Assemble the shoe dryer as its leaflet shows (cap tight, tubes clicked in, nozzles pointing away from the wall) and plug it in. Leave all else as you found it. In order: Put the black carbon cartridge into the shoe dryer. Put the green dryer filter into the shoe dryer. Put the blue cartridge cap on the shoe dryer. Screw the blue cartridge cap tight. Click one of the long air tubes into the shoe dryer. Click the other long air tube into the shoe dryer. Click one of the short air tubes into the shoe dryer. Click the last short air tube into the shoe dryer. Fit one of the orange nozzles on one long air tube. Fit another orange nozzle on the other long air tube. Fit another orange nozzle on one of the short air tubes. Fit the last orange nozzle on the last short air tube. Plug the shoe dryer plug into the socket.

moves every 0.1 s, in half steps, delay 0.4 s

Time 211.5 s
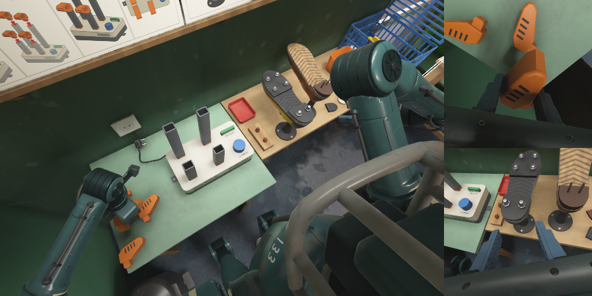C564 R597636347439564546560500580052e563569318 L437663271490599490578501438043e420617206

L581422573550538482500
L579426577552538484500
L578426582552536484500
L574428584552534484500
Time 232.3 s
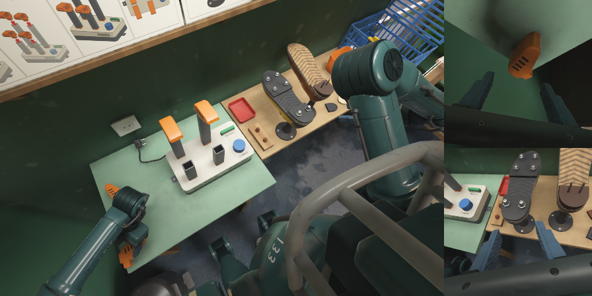C564 R597636347438564546560500580052e563569319 L431682249474585453586498449072e420619207

L495536491502500500500
L495528493
L497522494
hold
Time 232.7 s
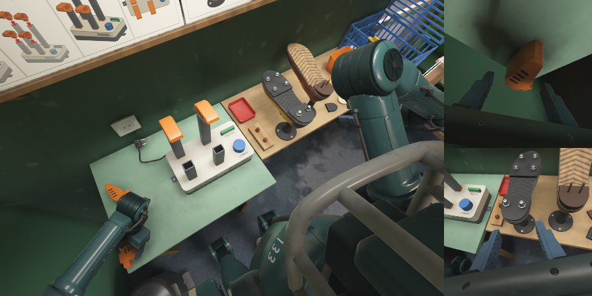C564 R597636347438564546560500580052e563569319 L430691246474584453587499450072e420622206

L500504500
hold
L500500500500500500460
hold
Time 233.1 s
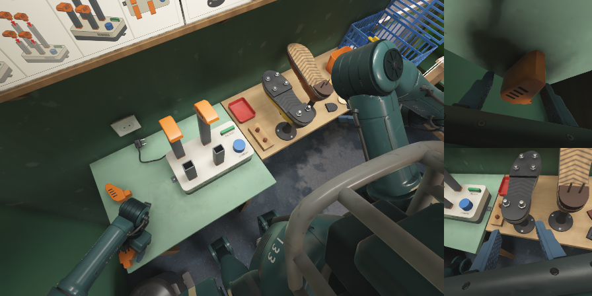C564 R597636347438564546560500580052e563569319 L430698245474585453587499450072e420623206

hold
hold
hold
hold
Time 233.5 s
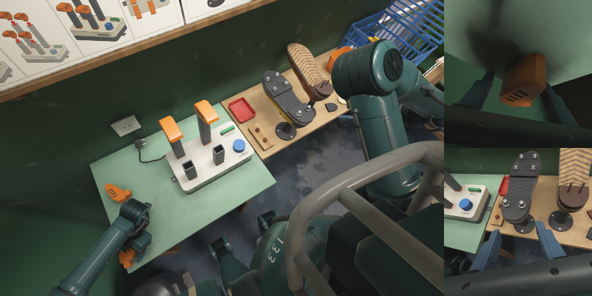C564 R597636347438564546560500580052e563569319 L430698245474585454587499450063e420624206

hold
hold
hold
hold
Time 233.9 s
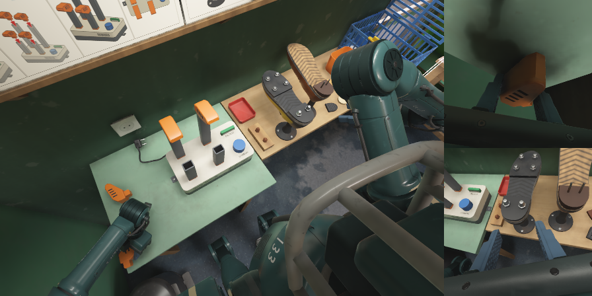C564 R597636347438564546560500580052e563569319 L430698245474585454587499450043e420623206

L500474500
L500446500
L507428507504502496500
L516420516507506491500
L534416534518514484500
L552418552527520475500
L566422569535526468500e498474500
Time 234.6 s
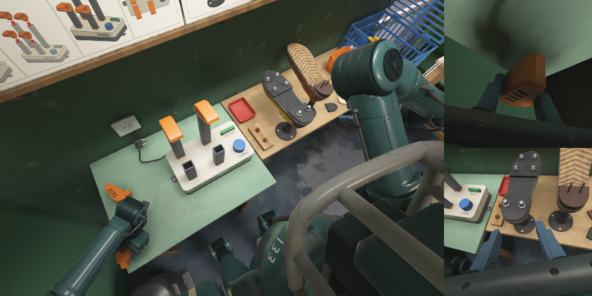C564 R597636347438564546560500580052e563569319 L430688245475586455586499449043e420621203

L573428578540530465500e496476502
L578434582544532467500e500482504
L582438583547532468500e499486506
L582442583549534470500
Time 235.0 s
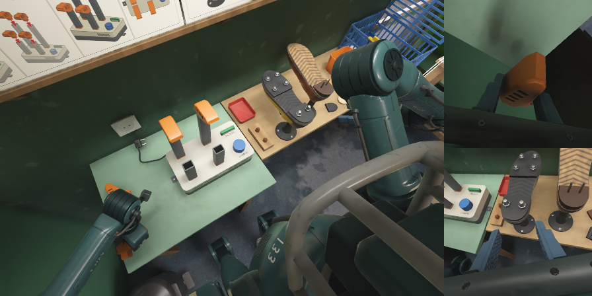C564 R597636347438564546560500580052e563568319 L440670256485596476578496437043e420615201

L582444583551534474500
L582446583554532478500
L582448585556530479500
L580452585556530483500
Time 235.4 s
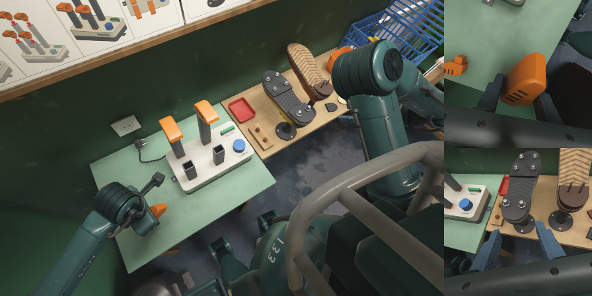C564 R597636347438564546560500580052e563569319 L458656274507599511560505420043e420612203

L580454583559528485500e499504524
L580458583559526487500e495510531
L580462581561524491500e497514541
Re500502500 L580468581564520493500e500526550
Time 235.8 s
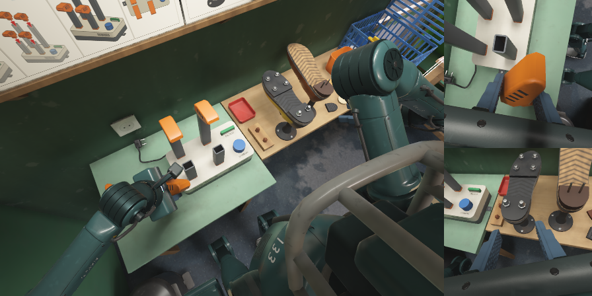C564 R597636347438564546560500580052e563569319 L475644292526585546543532416043e419612207

L577478578562518495500
L568502563554514496500
L552524546542510495500
L529538523524506497500
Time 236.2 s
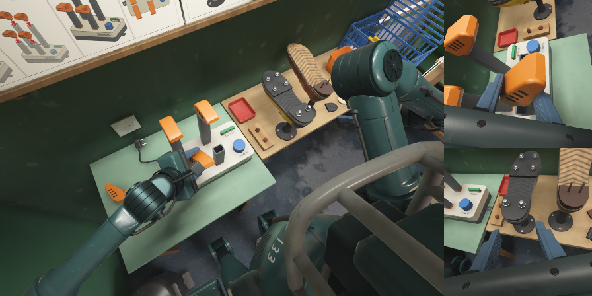C564 R597636347438564546560500580052e563569319 L490637307540560569533561428043e419614213

L511542507
L502528500
hold
hold
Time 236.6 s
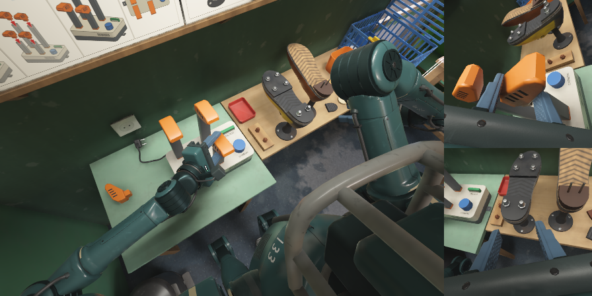C564 R597636347439564546560500580052e563569319 L503638319549532581530582450043e421626225

hold
L500502500
L500506502500500498500
L502508502
L502510500500502498500
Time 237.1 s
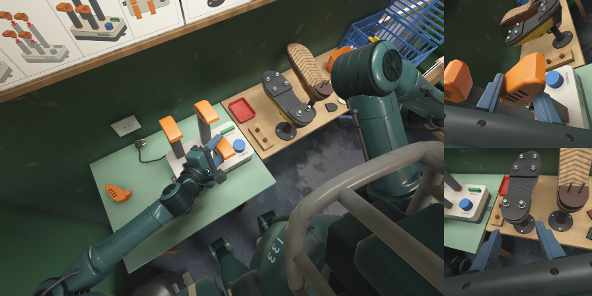C564 R597636347438564546560500580052e563569319 L504643319549530582530582452043e422631225

L500510500
L500510500
L500510500
L500510500
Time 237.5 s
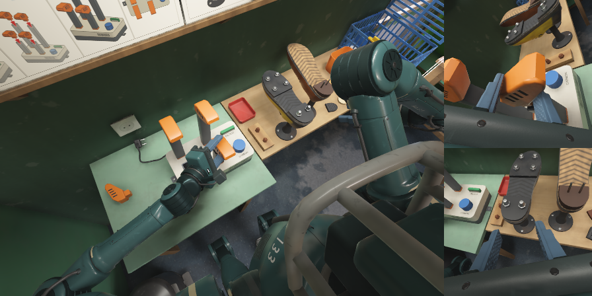C564 R597636347438564546560500580052e563569319 L504644319550530582530582451043e422632225

L500510500
L500510500
L500512500
L500512500
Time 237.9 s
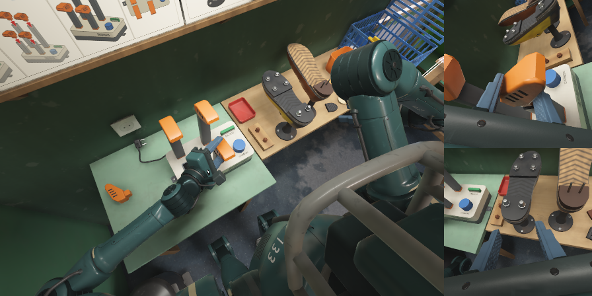C564 R597636347438564546560500580052e563569319 L504646319550530581531582451043e422634224

L500510500
L500510500
L500512498
L500512498e506516495
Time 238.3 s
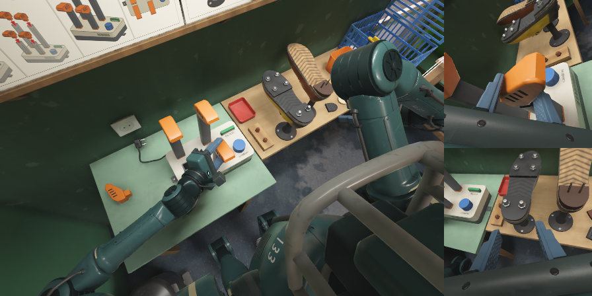C564 R597636347438564546560500580052e563569319 L504649319550530581531582451043e423635224

L500512500e506518495
L500516500
L500500500498500500500
hold
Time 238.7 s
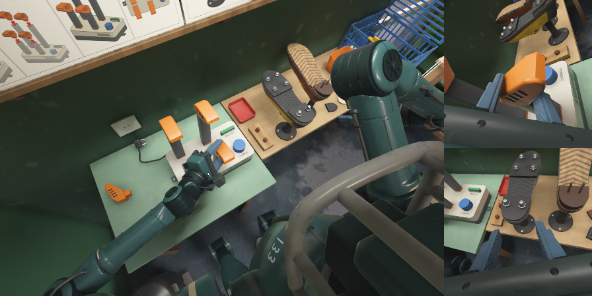C564 R597636347438564546560500580052e563569319 L504651319550529581530582452043e423637223

hold
hold
hold
hold
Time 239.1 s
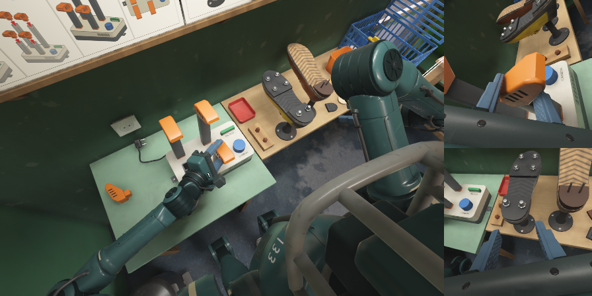C564 R597636347438564546560500580052e563569319 L504651319550529581530582452043e423638223

L500500500498500498520
hold
hold
hold
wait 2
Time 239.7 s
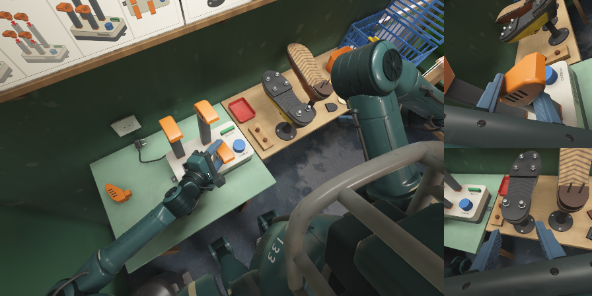C564 R597636347438564546560500580052e563569319 L504651319550530581531582451051e423638223

L495498493
L483492476
L471484457
L461480444
